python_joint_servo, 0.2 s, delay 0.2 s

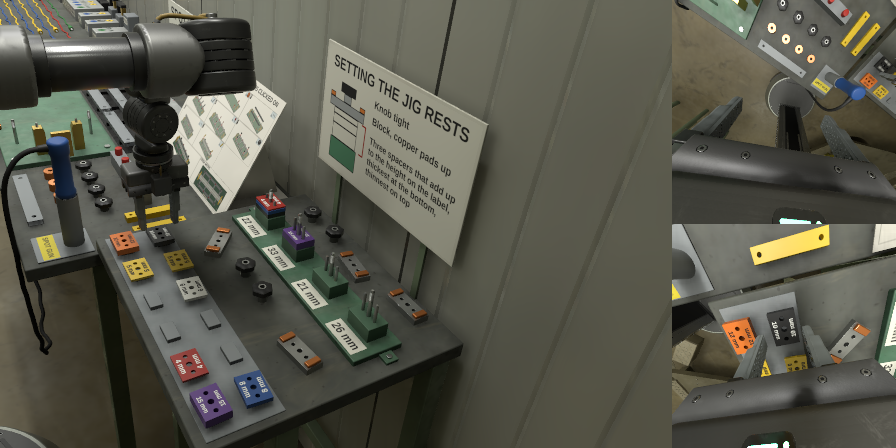R joints 91 28 -114 111 -68 -7 102, 459 -201 54, 0 0 -100, 94 -34 0, 51. L joints 126 28 -88 136 -78 36 -157, 352 160 349, 0 0 -100, 0 -100 0, 110. Torso joints 789. Base. Camera -126 -1008 683, 70 48 -53, 61 -79 10
right.servo_j([1.592, 0.487, -1.983, 1.944, -1.187, -0.128, 1.774])
right.gripper.move(0.051)
left.servo_j([2.203, 0.480, -1.532, 2.379, -1.361, 0.621, -2.734])
left.gripper.move(0.110)
torso.move(0.789)
base.move(0.000, 0.000, 0.000)

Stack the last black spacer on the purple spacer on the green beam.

right.servo_j([1.547, 0.481, -1.994, 1.903, -1.162, -0.160, 1.739])
left.servo_j([2.203, 0.479, -1.532, 2.378, -1.362, 0.621, -2.734])
